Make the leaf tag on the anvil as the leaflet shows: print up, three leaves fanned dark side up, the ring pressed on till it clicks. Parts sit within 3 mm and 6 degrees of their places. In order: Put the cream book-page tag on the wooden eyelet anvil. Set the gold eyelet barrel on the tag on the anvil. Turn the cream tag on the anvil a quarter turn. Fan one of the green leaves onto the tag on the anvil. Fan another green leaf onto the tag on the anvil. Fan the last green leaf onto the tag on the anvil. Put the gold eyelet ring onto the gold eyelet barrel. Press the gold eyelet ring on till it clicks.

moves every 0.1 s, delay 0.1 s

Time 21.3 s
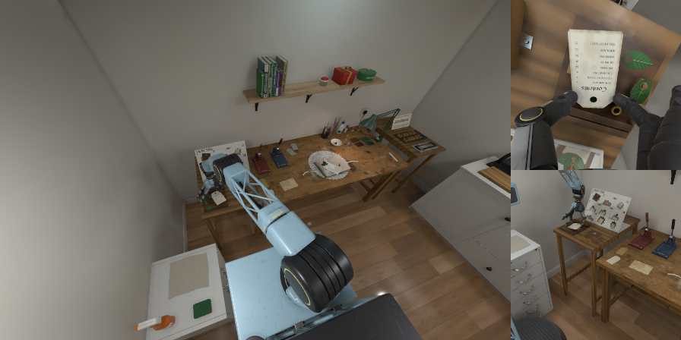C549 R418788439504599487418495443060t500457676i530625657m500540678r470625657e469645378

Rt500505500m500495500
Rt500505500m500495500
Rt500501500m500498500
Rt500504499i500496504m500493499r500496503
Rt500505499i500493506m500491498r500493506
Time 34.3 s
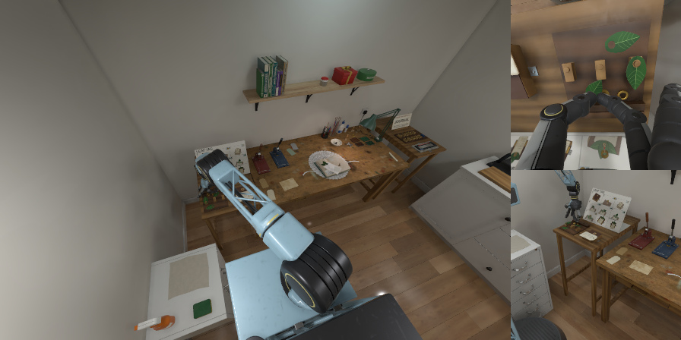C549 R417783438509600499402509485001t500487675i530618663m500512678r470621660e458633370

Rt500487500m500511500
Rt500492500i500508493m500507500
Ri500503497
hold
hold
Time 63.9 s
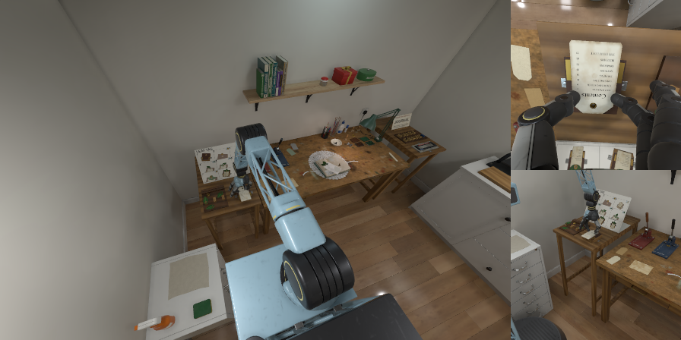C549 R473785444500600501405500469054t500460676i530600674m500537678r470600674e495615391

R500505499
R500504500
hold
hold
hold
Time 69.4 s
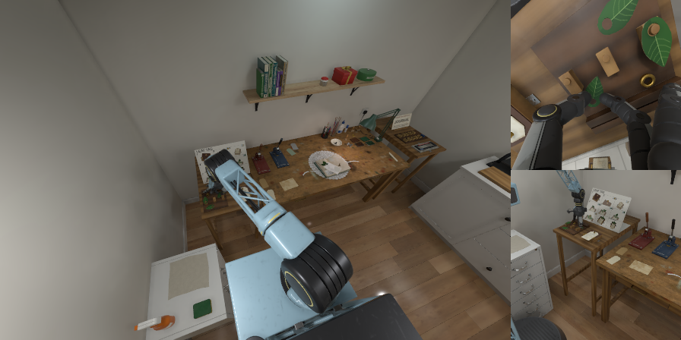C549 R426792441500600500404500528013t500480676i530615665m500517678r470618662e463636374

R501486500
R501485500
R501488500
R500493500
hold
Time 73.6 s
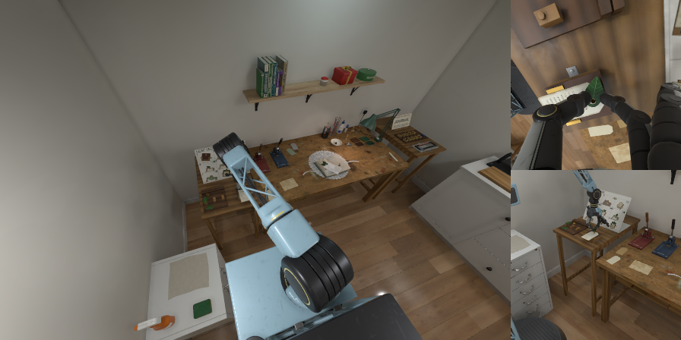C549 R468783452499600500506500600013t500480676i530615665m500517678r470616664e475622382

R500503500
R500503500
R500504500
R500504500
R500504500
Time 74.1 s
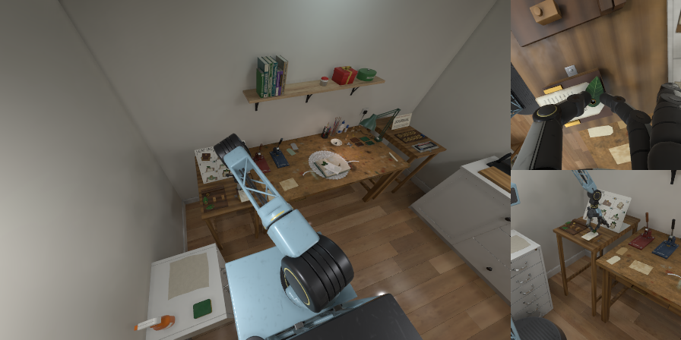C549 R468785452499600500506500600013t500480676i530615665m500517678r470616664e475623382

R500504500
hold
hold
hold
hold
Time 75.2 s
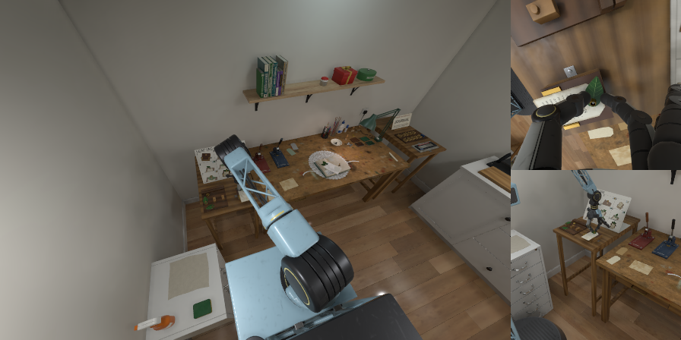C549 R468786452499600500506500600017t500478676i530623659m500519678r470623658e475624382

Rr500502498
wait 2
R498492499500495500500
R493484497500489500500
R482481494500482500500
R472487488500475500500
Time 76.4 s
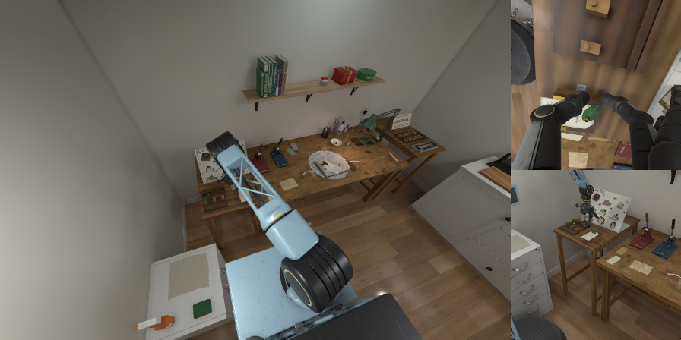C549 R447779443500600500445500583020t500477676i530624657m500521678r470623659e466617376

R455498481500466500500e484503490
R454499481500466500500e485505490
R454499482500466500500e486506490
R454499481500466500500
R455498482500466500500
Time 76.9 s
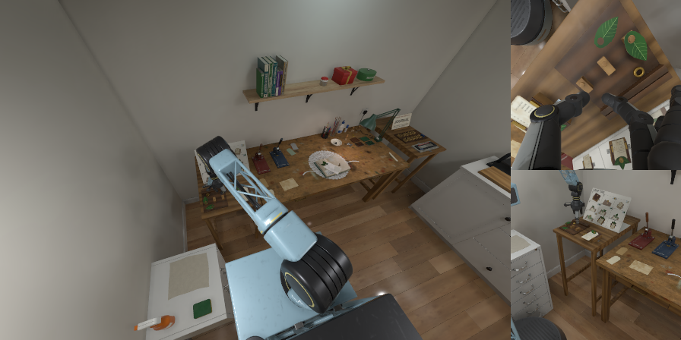C549 R424778434500600500407500537020t500477676i530624657m500521678r470623659e459619370

R455499481500467500500
R458499484500468500500
R465501486500472500500
R473502489500477500500
R485505493500484501500
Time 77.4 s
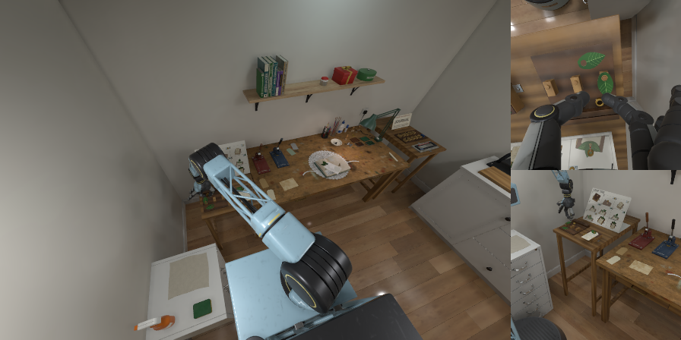C549 R403778425501600500401501483020t500477676i530624657m500521678r470623659e453624366

R492506497500489501500
R498505500500494500500
hold
hold
hold
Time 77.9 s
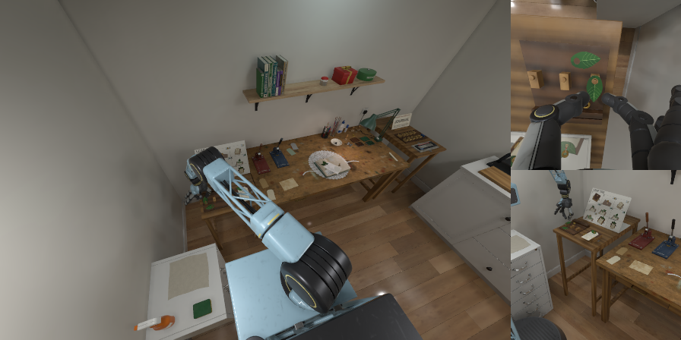C549 R400780424501600500405501469020t500477676i530624657m500521678r470623659e453626366

hold
hold
hold
R501505499
R501511498500501499500
R501515498501501498500
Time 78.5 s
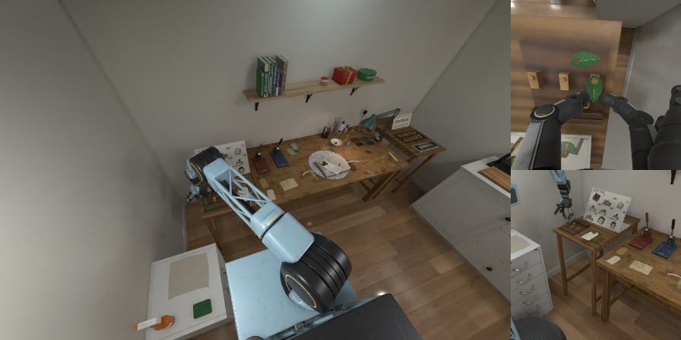C549 R400781424500600500405500470020t500477676i530624657m500521678r470623659e453628366

R500514499
R500512500
R501509500500500500500
hold
R500501500
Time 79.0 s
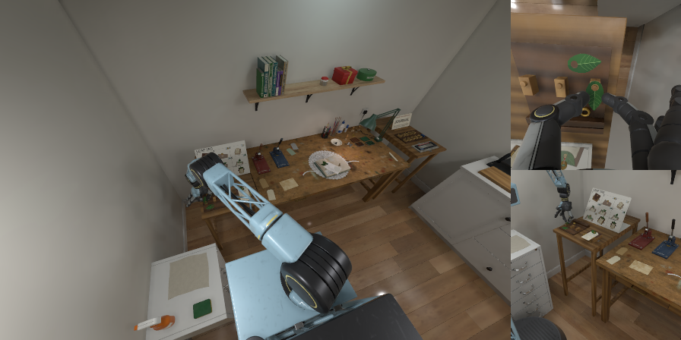C549 R400788423502600501404502470020t500477676i530624657m500521678r470623659e452633364

R500500500
hold
hold
Rt500503500m500496500r500502498
Rt500505500m500494500
hold
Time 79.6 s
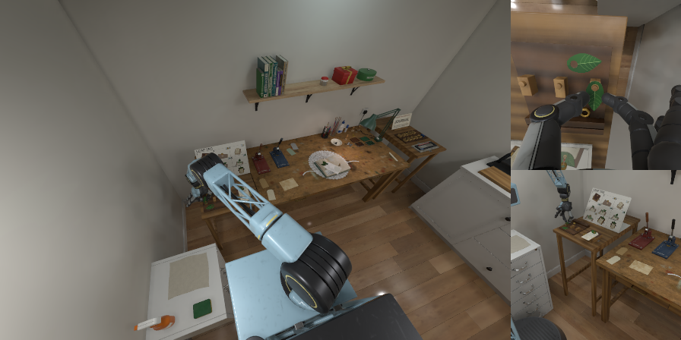C549 R400788423502600501404502470019t500477676i530624657m500520678r470623659e452633365

Rt500505500m500494500
Rt500501500m500497499r500502498
Rt500501499i500496503m500496498r500500499
R500499500i500494505r500499501
R500495500t500502499i500494505
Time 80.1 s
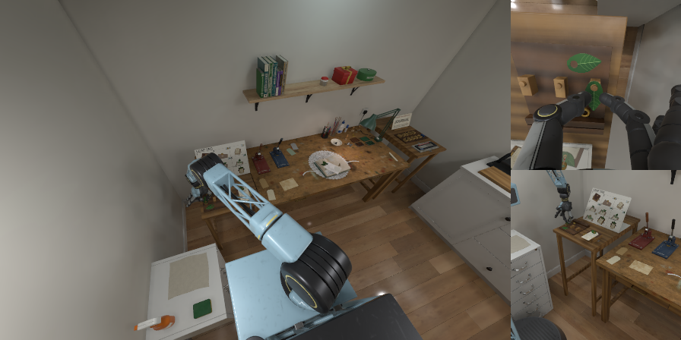C549 R400788423502600501404502470013t500480676i530622659m500516679r470620661e452633365

R500491500i500496504r500501499
R500488500
R500487500i500497502
R500485500i500500499r500498501
R501487500
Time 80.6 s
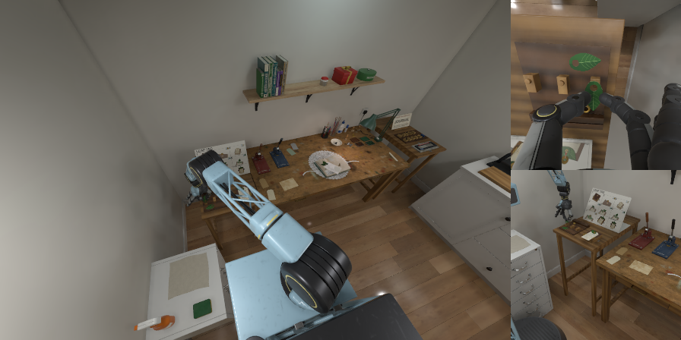C549 R400783423502600501404502470013t500480676i530617664m500516678r470620661e452629365

Ri500499500r500496503
hold
hold
hold
R504495501500504500500
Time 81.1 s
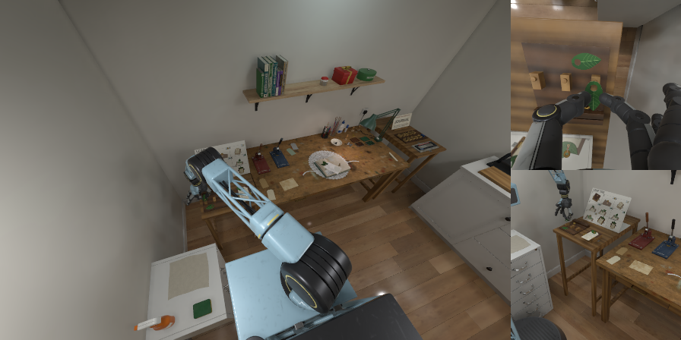C549 R400780423502600501405502470013t500480676i530615664m500516678r470616664e452626365

R511492504500508500500
R524491510500512500500
R537494515499515500500e512485509
R546496519500518501500e516487515
R549498520500519501500e520488517
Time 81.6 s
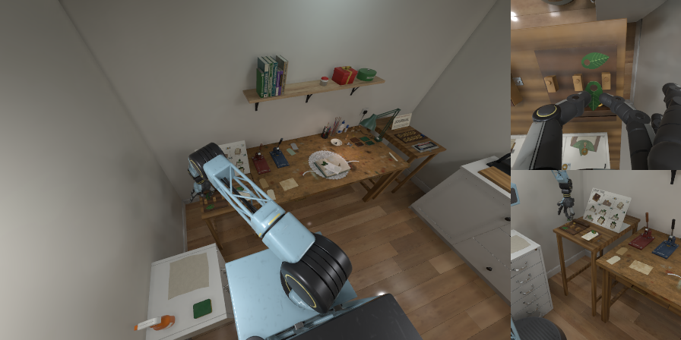C549 R411778428502600500401502488013t500480676i530615664m500516678r470615665e456620368

R550498519500518500500
R550497520500518500500
R550498520500518500500
R550498521500519500500
R550498520500518500500
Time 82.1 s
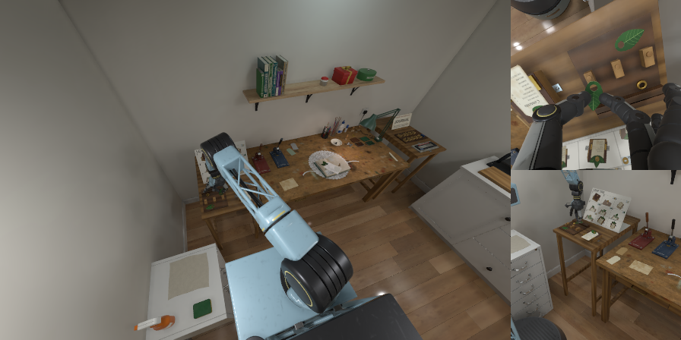C549 R436776438501600500402501521013t500480676i530615664m500516678r470615665e468614377

R550498519500518500500
R550498520500518500500
R550498521500519500500
R550498520500519500500e524498513
R548498519500518500500e523499512
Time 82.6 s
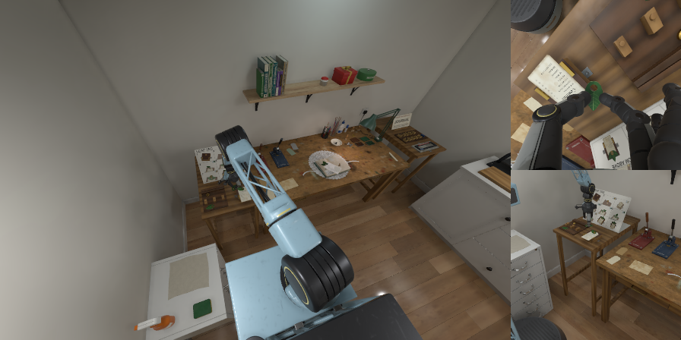C549 R461776448501600499414501551013t500480676i530615664m500516678r470615665e481612384

R541500516501515500500e519501510
R532503513501513500500e515504508
R519506508500510500500e507507504
R510507504500507500500
R504506501500504500500
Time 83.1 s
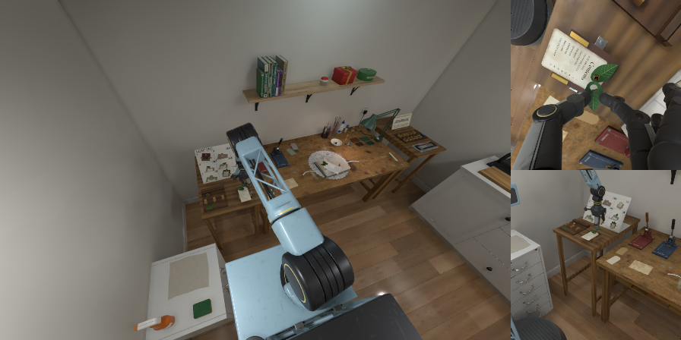C549 R477777455500600500429501570013t500480676i530615664m500516678r470615665e487614388

hold
hold
hold
hold
R496503499
R493507497
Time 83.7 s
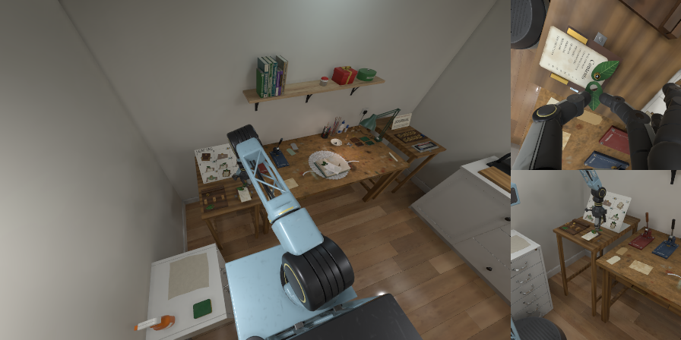C549 R478778455501600500430501572013t500480676i530615664m500516678r470615665e487615388

R491510496
R492509497501500500500
R494507498
R497506498
R499504499
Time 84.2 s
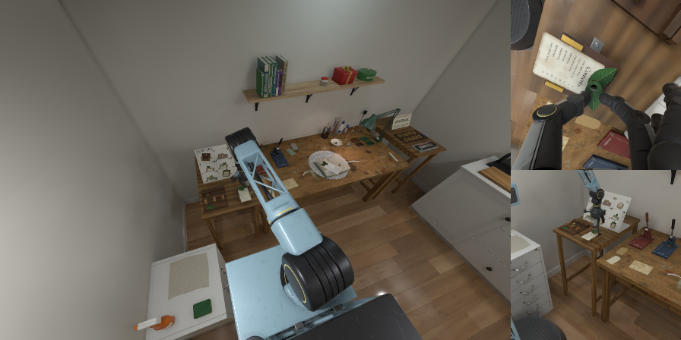C549 R474782454501600500430500572013t500480676i530615664m500516678r470615665e485619387

R500503500
R500503500
R500504500
R500505500
R500504500
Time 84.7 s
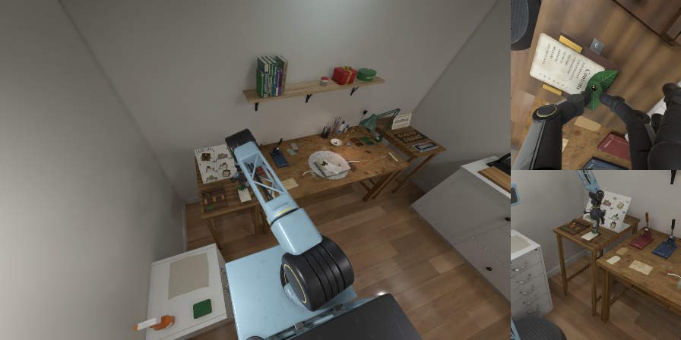C549 R474784454501600500430500572013t500480676i530615664m500516678r470615665e485621388

R500503500
hold
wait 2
Rt500502499i500501500m500498499r500501499
Rt500500499i500504498m500501499r500504497
Rt500498500i500507495m500504500r500508494
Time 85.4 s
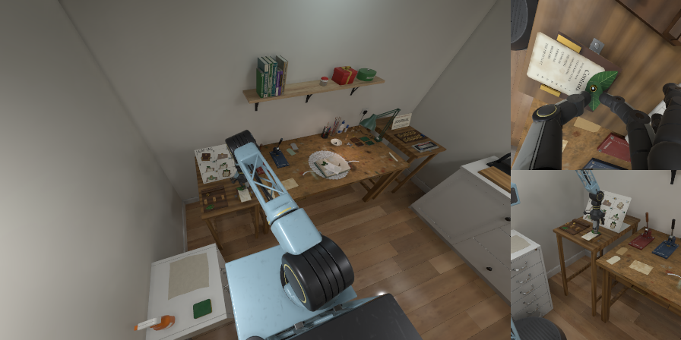C549 R474785454501600500430500572013t500480676i530617663m500516678r470616664e485622388

Rt500497500i500507494m500505500r500508493
hold
Ri500503497
Rr500503497
Rr500503497
Rr500503497
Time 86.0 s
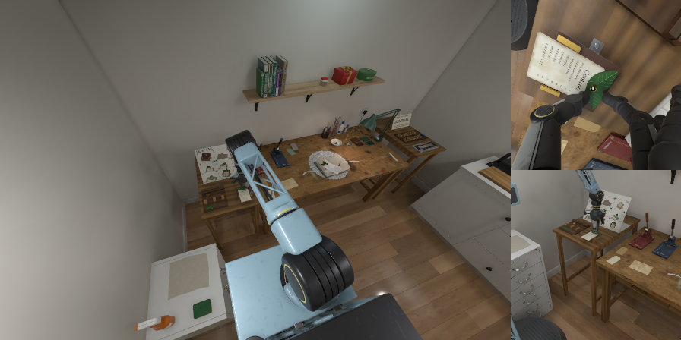C549 R474785454501600500430500572021t500477676i530624657m500521678r470618663e485622388

hold
Rr500503497
R500498499t500501500m500499500r500507494
R496490497500502500500r500505496
R490483494500504500500r500505496
R475484485500506500500r500504496
R462492475500508500500r500503497
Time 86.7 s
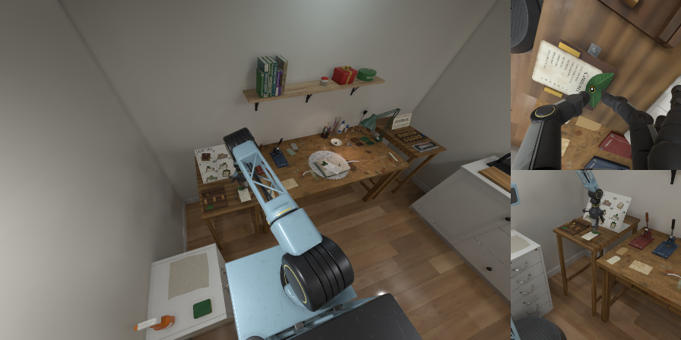C549 R469780451500600501434500575019t500478676i530624657m500520678r470622659e482616385

R451499468500509500500r500503497
R449501467500510500500r500504496
R449503466499510500500
R449503467500509500500e461502472
R449503467500509500500r500503497e461505471
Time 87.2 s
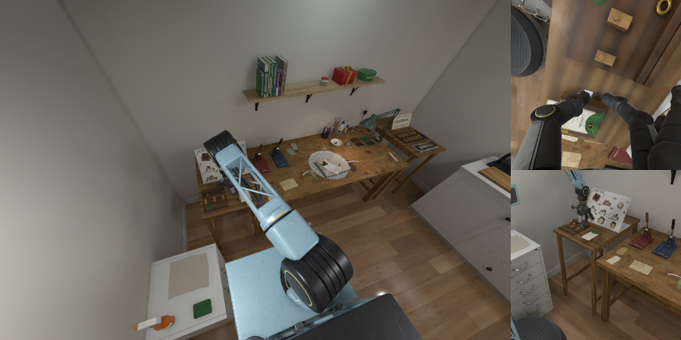C549 R445781435501600500447500585019t500478676i530624657m500520678r470622660e463615373

R448503467500509500500e463506470
R449503467500510501500e466506470
R450502469500510501500
R455503471500509500500r500503497
R460505474500507500500
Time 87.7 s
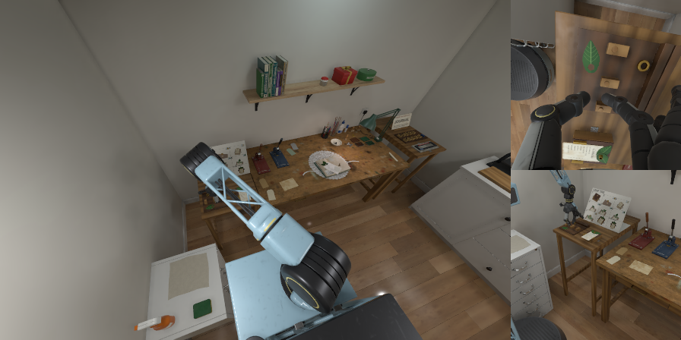C549 R420782419500600500462500593019t500478676i530624657m500520678r470621660e446618358

R472508481500506500500
R483508489500505501500r500503497
R493506495
Rr500503497
Rr500503497
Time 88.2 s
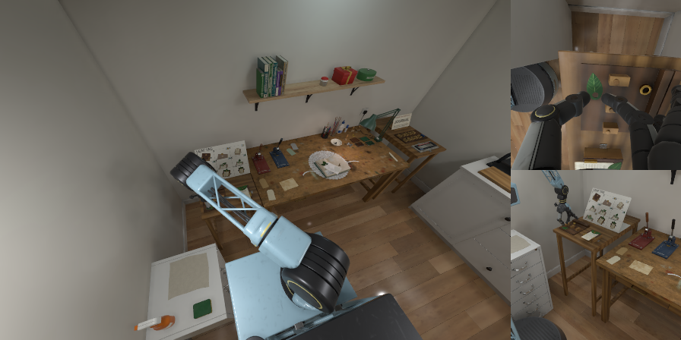C549 R411786413500600500469500595019t500478676i530624657m500520678r470618663e441622353

Rr500503497
Rr500506494
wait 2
R501506500
R501512500
R502516500
R501515501
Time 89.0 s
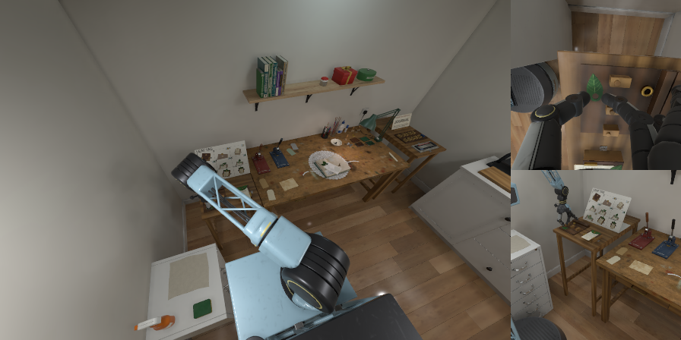C549 R412789413500600500469500595019t500478676i530624657m500520678r470619662e442625353

R501513500
R500509500
R500504500
hold
hold
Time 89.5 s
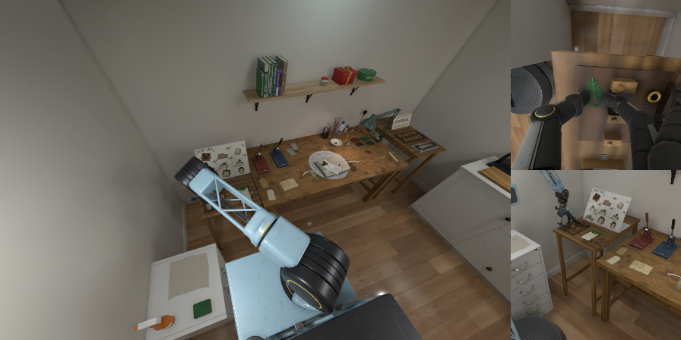C549 R412793413500600500469500595019t500478676i530624657m500520678r470619662e442629354

hold
Rt500503500m500497500
Rt500505500m500495500
Rm500495500
Rt500505500m500495500
Rt500501499i500500501m500498499
Rt500502499i500497503m500497498r500504497
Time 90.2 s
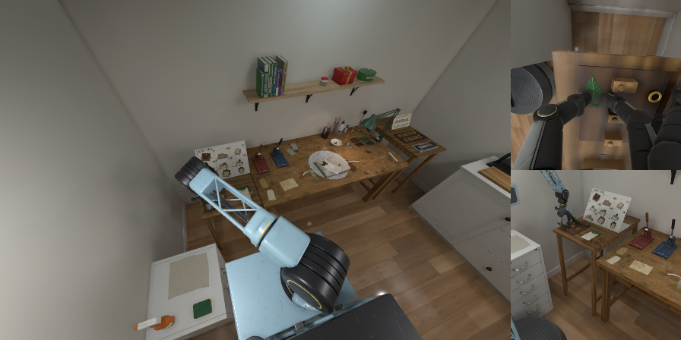C549 R412793413500600500469500595013t500480676i530625657m500517679r470619662e442629354

R500500500i500495505r500503498
R500497500i500494505r500501499
R500492500
R500488500
R500486500i500497502r500501499
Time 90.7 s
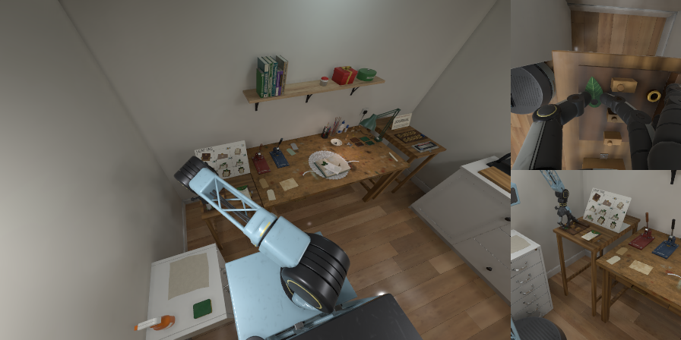C549 R412791413500600500469500595013t500480676i530618662m500517678r470618663e442626354

R500485500
R501488500
hold
R501498500
hold
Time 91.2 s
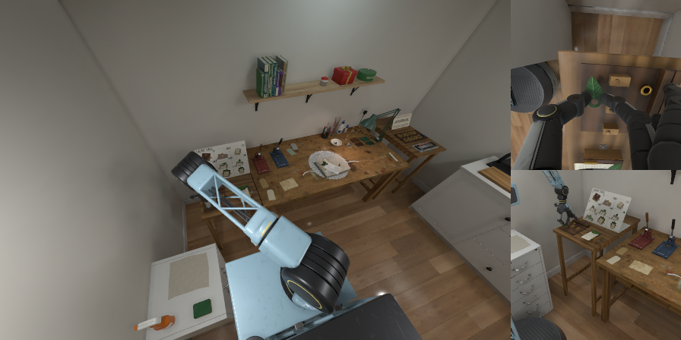C549 R412786413500600500469500595013t500480676i530616664m500517678r470616664e442622353

hold
R503496503500505500500
R508492507500512500500
R519491516500520500500e503495503
R529493524500526500500
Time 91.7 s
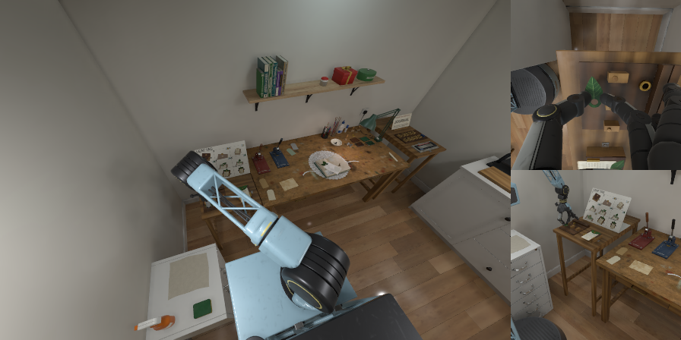C549 R414784415500600500479500598013t500480676i530616664m500517678r470616664e443620354

R537494531500531500500
R540495534500533501500
R543496536500534501500
R543496536500534500500
R543496536500534500500
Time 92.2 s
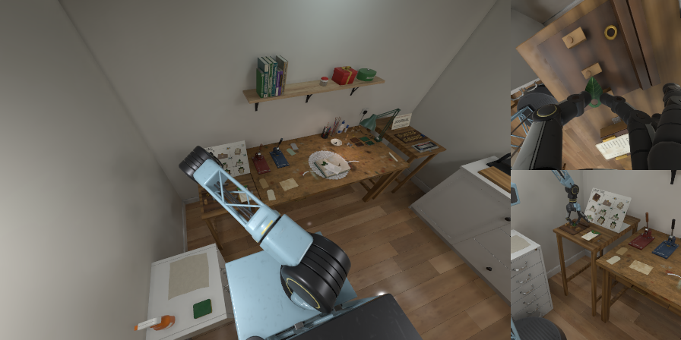C549 R433781431499600500534500594013t500480676i530616664m500517678r470616664e450621363

R542496535501534500500e514508514
R542496536501534500500e516509515
R541495536501533500500e517510516
R541495535501532500500e518511517
R539497533501531501500e517513515
